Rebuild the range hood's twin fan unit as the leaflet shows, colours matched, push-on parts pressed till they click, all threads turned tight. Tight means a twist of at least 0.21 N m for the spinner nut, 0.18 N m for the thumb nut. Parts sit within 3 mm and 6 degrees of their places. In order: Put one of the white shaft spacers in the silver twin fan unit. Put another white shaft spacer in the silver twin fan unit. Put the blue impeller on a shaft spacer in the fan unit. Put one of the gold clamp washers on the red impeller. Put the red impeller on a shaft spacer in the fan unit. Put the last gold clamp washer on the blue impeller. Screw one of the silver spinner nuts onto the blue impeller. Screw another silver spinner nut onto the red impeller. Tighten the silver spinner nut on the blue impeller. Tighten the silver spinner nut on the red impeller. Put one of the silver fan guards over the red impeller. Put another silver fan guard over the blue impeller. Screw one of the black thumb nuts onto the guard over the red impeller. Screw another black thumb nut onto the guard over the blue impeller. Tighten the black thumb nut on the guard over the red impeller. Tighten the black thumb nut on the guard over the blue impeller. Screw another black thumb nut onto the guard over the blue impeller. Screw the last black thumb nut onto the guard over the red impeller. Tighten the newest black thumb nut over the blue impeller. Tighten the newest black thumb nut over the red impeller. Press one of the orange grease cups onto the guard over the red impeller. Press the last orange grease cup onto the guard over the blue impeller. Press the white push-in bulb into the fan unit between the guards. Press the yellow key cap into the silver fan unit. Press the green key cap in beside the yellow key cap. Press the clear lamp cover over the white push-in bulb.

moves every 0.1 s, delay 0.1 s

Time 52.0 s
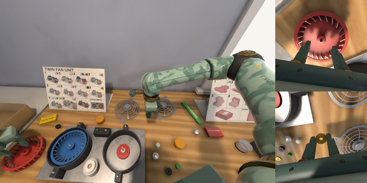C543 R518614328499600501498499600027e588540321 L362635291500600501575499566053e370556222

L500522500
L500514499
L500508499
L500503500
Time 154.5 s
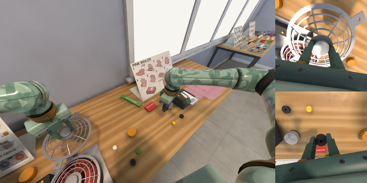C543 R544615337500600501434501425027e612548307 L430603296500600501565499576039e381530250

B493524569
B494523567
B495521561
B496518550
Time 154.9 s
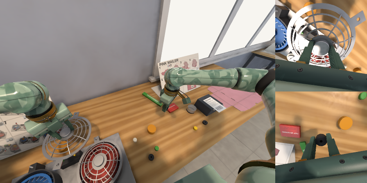C542 R544614337501600501434501425027e610548309 L430603296501600501565499576039e380530246

B497513536
B498507519
B499504511
B501506517
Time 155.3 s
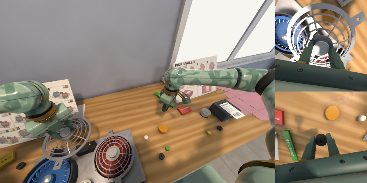C543 R544614337500600501434501425027e609548308 L430603296500600501565499576039e379530246

B502511532
B503516548
B503520559
B503523566
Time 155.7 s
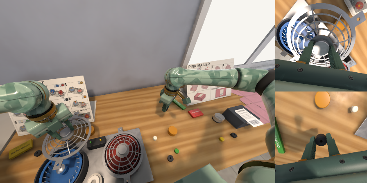C543 R544614337500600501434501425027e613548306 L430603296500600501565499576039e381530249

B503524569
B503523567
B503520560
B503517549
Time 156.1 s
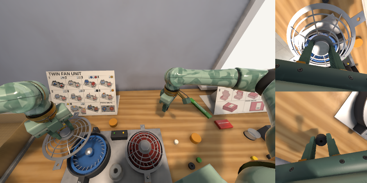C543 R544614337501600501434501425027e613548306 L430603296501600501565499576039e382530249

B502512534
B501506518
hold
hold
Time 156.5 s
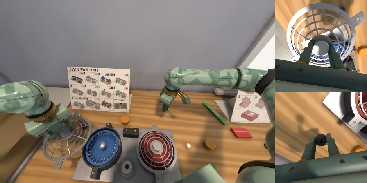C543 R544614337501600501434501425027e609548309 L430603296501600501565499576039e379530246

hold
hold
hold
hold
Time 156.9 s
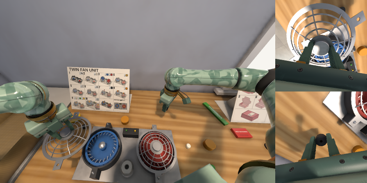C543 R544614337500600501434501425027e609548308 L430603296500600501565499576039e379530246

L507502499500501500500
L514505498500503500500
L526511498500505500500
L538515497500507500500
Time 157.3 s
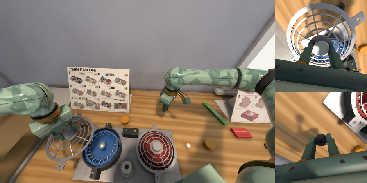C543 R544614337500600501434501425027e609548308 L434605296500600501567499574039e380530248

L545519496500508500500
L546519495500509499500
L541517496500508499500
L533513496500506499500
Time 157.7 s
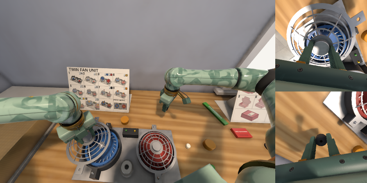C543 R544615337500600501434501425027e609548308 L453613294501600500576499565039e389534261

L523509497500504499500
L514505498501503500500
L506502499
hold
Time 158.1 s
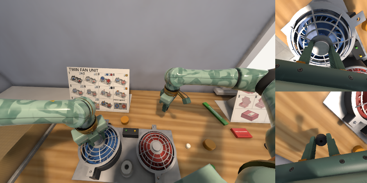C543 R544614337500600501434501425027e609548308 L461617293501600501580499561039e396537268

hold
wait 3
L499499499
hold
hold
